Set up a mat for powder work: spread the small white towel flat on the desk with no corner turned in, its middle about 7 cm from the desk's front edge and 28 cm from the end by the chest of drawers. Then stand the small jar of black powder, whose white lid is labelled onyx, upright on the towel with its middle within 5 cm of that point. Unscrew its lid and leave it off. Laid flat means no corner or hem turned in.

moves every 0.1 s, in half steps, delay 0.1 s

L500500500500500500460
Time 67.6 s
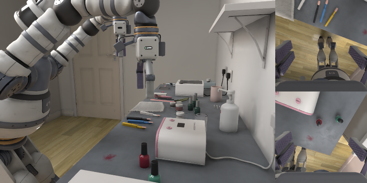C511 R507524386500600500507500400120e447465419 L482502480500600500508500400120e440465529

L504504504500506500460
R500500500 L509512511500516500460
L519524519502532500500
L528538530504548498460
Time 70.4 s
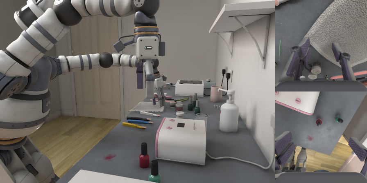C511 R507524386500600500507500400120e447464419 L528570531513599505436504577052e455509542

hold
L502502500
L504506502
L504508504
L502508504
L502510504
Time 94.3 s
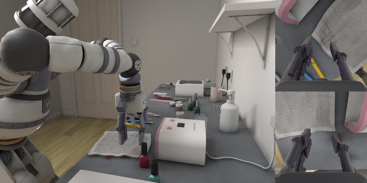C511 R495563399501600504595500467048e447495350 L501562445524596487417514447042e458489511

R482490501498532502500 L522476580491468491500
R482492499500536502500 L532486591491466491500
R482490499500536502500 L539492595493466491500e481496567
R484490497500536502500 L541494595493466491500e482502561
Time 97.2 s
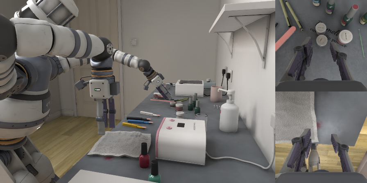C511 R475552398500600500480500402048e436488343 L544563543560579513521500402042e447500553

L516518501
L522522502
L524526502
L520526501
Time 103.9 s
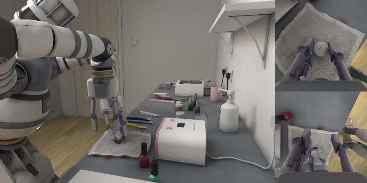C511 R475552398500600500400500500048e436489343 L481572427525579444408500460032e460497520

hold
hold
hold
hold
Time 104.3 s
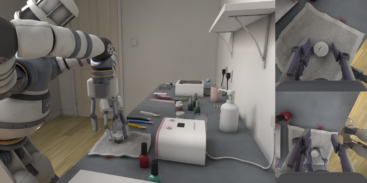C511 R475552398500600500400500500048e436489343 L481572427525579444408500460050e460497520

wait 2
L498492504496500500500
L495482510494500500500
R500500504 L493468520488502497500
R501502508 L490460525482502495500
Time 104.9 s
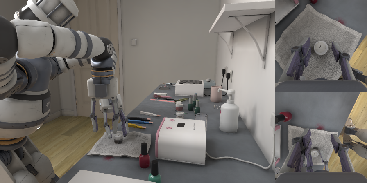C511 R475552398500600500400500500048e436489343 L481569428525577441408499460051e460497522

R506506525 L490458527476504494500
R511510543 L490464525472504496500
R516514561 L492476524468504496500
R521518576 L497484520466504494500
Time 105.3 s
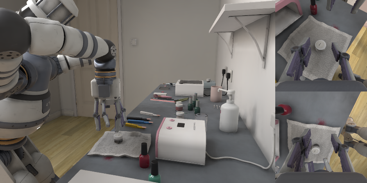C511 R477554407500600499400500500048e443486350 L478560434526561425407495463051e455503541

R520524580e555492564 L499490520465506491500
R519528574e550500560 L499492520465506491500
R514534557e539508547 L497492520463504491500
R509536541 L497490520463504491500
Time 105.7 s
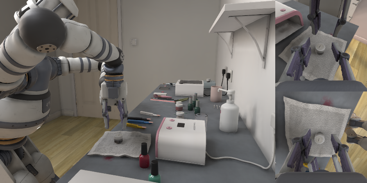C511 R481559421499600499400499500048e452484361 L478558438526541413406493468051e450516551

R506528525 L497492520464506493500
R505518512 L499492520464506493500
L499494520467504492500e461560517
L499494518470502494500e471544510
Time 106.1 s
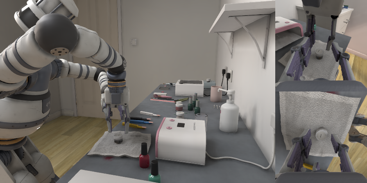C511 R482565426500600499400500500048e457486367 L477556442524515404404490474051e441532559

L501494512478502496500e484524505
L499498508486502497500e492514501
R500500500 L500498502492500497500e496506500
L500502500
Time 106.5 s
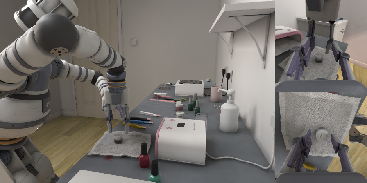C511 R482565426500600500400500500048e457486367 L477555445523501403403490477051e437538561

hold
hold
R500504502
R500510504
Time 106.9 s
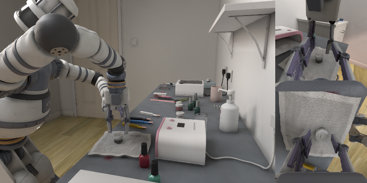C511 R482565426500600500400500500048e457486367 L477555445524500403403490477051e436539561

R500518504
R500524504
R500520504
R500514502
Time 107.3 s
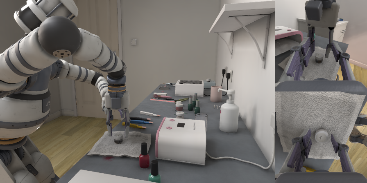C511 R482569427500600500400500500048e458487368 L477555445524500403403490477051e436538561

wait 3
R500500500500500500460
R500500500500500500460
R500500500500500500460
hold
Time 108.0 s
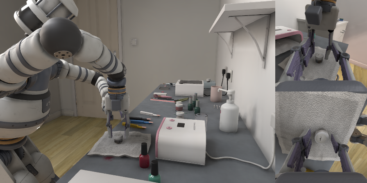C511 R482570427500600500400500500048e458488369 L477555445524500403403490477051e436538561

hold
R500500500500500500460
R500500500500500500490
R500500500500500500490
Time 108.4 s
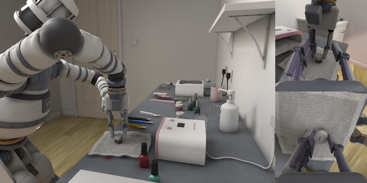C511 R482570427500600500400500500032e458488369 L477555445524500403403490477051e436538561

R500500500500500500490
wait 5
R500488500
R500470500e493494491
R500446500
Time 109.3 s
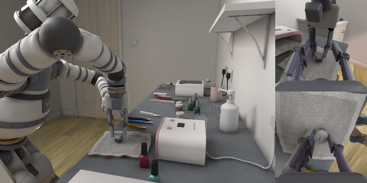C511 R482568427500600500400500500032e458487368 L477555445524500403403490477051e436539561

R500426500 L500500498
R500416500 L503498490
R500420500e482472497 L506500478
R502440500 L511500463
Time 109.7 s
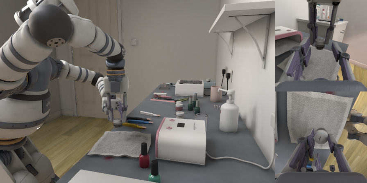C511 R482552427500600500400500500032e454482367 L477555443523500403403490477051e437539560

R500462500 L514500449
R500482500 L514502445
L512500451
L509500465
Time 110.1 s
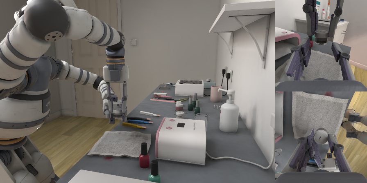C511 R482545427500600500400500500032e452478367 L480555433523500403403490477051e442544552

L506500478
L503500490
hold
L500500500
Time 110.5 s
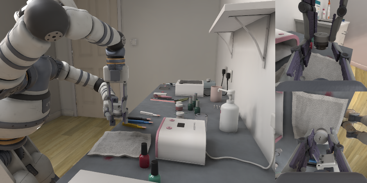C511 R482545427500600500400500500032e452478367 L481555428523500403403490477051e444546547

L500500500500500500460
L500500500500500500460
L500500500500500500460
hold
L500500500500500500465
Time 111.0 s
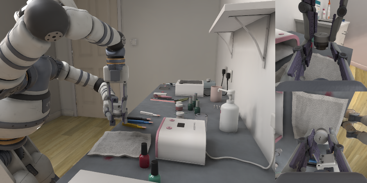C511 R482545427500600500400500500032e452478367 L481555428523500403403490477035e444547547

hold
hold
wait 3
R500500500500476500500
R500500500500448500500
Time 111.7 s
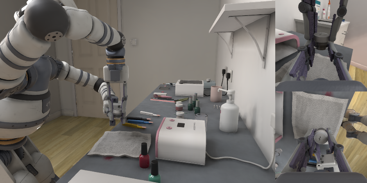C511 R482545427500600500400500500032e452478367 L481555428523500403403490477031e444547547

R498500500500420500500e509520493
R498498500500398500500
R498500498498388502500
R500500500498390502500e510520497
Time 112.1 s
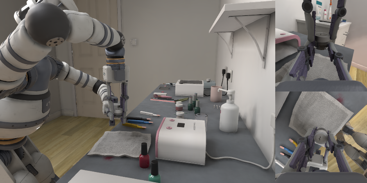C511 R482545427500600501414501449032e453482365 L481555429525499403404490475031e443548547

R500500500498392502500
R500498500498392500500e510518501
R500500500498394500500
R498500500498392500500e510520501
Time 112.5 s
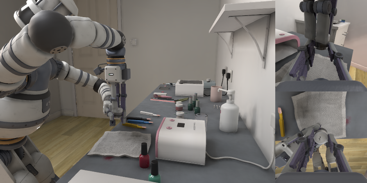C511 R482545427500600501476501403032e455486364 L481555429524499403404490476031e443548547

R500498500498394500500
R502500500498394500500
R500498500498392498500e506516498
R500498500498394498500
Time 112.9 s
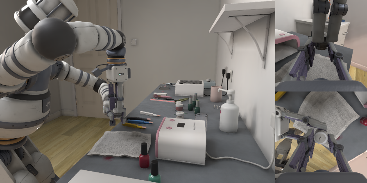C511 R482545426499600500554501416032e456489364 L481555429524499403403490476031e444547547

R500500500500396498500
R502498502500396498500 L500500500
R500498502500392498500e506516498
R500498502500394498500
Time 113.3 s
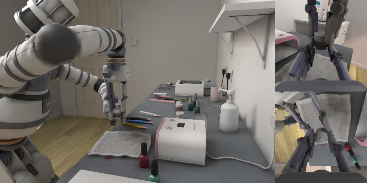C511 R482544426499600499598501479032e458492364 L481555429524500403403491477031e444547548

R500500500502394498500
R500498500502394498500e502514494
R500498500502396498500
R500498502502394498500
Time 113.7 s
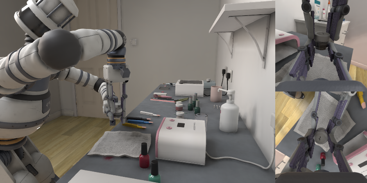C511 R482544426499600498583502556032e459495365 L481555428523500403403491477031e444547548

R500496502504394498500e500512496
R500498502504394500500
R500498500504396500500e500514494
R500500500504394500500
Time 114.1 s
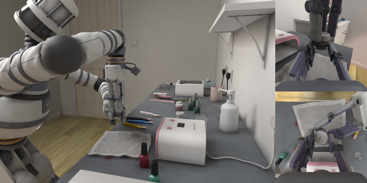C511 R482544427499600498518502598032e460497365 L481555429523501403403491477031e444546548

R500496500504394500500e496500494
R500496500502396500500
R500498500502414500500
R500498500502436502500
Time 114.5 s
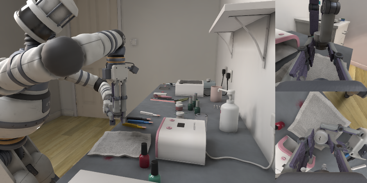C511 R482544427500600498443501582032e460498365 L481555428523501403403490477031e444546547

R500498500502466502500
R500498500502488500500
hold
hold
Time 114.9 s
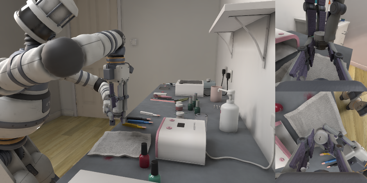C511 R482544427500600499421501561032e460499364 L481555428523500403403490477031e444546547

L500500500498500500519
hold
hold
hold
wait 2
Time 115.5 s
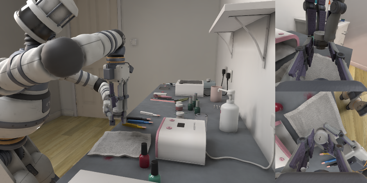C511 R482544427500600499421500561032e460499364 L481555428523500403403489477046e444546547

L500500500
hold
hold
R500500500500544500500 L497500510
R500500500502588500500e498494500 L494500522
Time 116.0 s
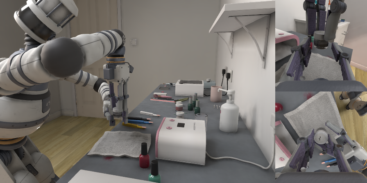C511 R482544426500600499423500564032e460499364 L481555429523500403403489477050e444547547

R500498500500602500500 L491498537
R500502500500598500500 L488498551
R500512502500578500500e498498498 L485500565
R500526500500552500500 L483500569
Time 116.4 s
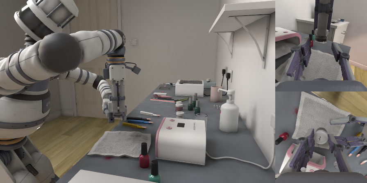C511 R482544427500600500486500599032e459496364 L479555438524500403403490476050e441543554

R500548500500540500500 L483500565e469462546
R498568500500538500500 L486500559e469464540
R500578500500538498500 L489500543
R500576500500536498500 L494500526
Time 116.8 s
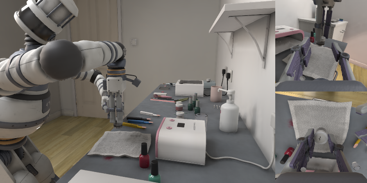C511 R482556427500600500518500598032e460500363 L476555452524500403403489476050e434535565

R500562500500522500500e504532496 L497500510
R500548500
R500532500 L500500500
R498520500
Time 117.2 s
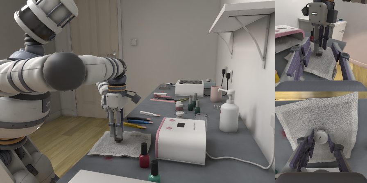C511 R482569427499600500531501595032e461506363 L475555454524500403403489477050e432533567

R500512500
R500512500
R500512500
L502500500
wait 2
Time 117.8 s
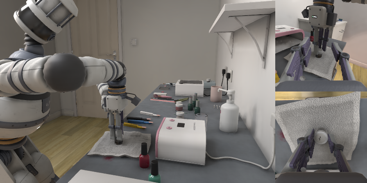C511 R482570427500600499531501595032e461507363 L475555454523500403403490477050e432533567

hold
hold
hold
L504500500
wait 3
R500512500502476500500
R500512500502448500500
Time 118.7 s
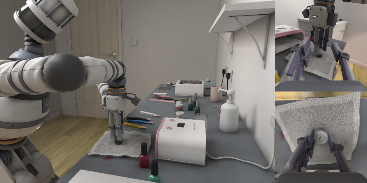C511 R482570427500600499531501595032e461507363 L475555454523500403403490477050e432533567

R500512498500424500500e500512498
R500512498500404500500e500514498
R500512498500396500500e500510498
R500512498500396500500e500510498
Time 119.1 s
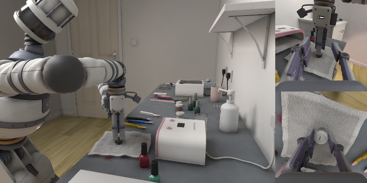C511 R482570427500600500479500598032e461508363 L475555454523500403403490477050e432533567

R500512498500414502500
R500512498500436502500
R500506498500462500500
R498496498 L500500500
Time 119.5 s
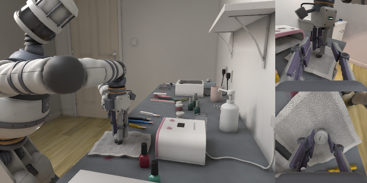C511 R482570427500600500425500566032e461508363 L475555454523500403403490477050e432533567

R500482500
R500470500
R500470500
R500480500
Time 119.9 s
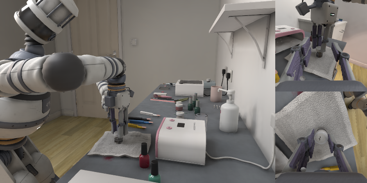C511 R482566427500600500421500562032e460506362 L475555454523500403403490477050e432533567

hold
R500498500
hold
hold
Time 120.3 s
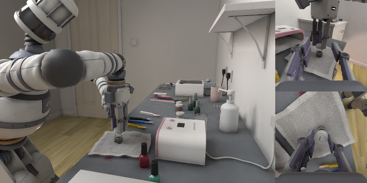C511 R482564427500600500421500562032e460504363 L475555454523500403403490477050e432533567

R497496490500502500500e496506494
R494492475500508500500
R489494453500516502500
R483498433500522502500
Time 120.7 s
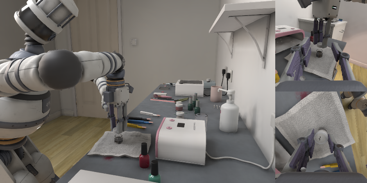C511 R481563423500600500424500565032e457505357 L475555454523500403403490477050e432533567

R478508416500528500500
R477518408498532500500
R477524406498532502500e431526433
R476528410498530502500
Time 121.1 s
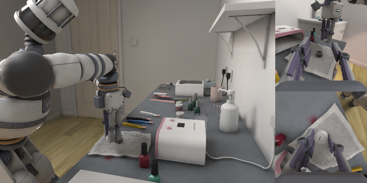C511 R477564407501600501437500578032e447506346 L475555454523500403403490477050e432533567

R480534422498526502500
R484536443498518502500
R492536465498510500500
R497530484
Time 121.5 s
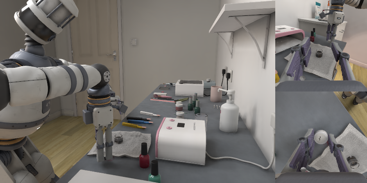C511 R473571390500600500453499588032e433511336 L475555454523500403403490477050e432533567

R498520496
R500510500
R500504500
hold
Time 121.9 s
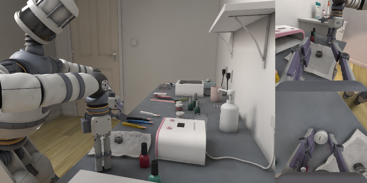C511 R472576388500600500454500589032e432513335 L475555454523500403403490477050e432533567

hold
R500502500500500502518
hold
hold
hold
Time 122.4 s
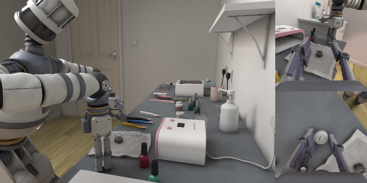C511 R472576388500600500454500589032e432513335 L475555454523500403403490477050e432533567

hold
hold
R500494500
R500484500
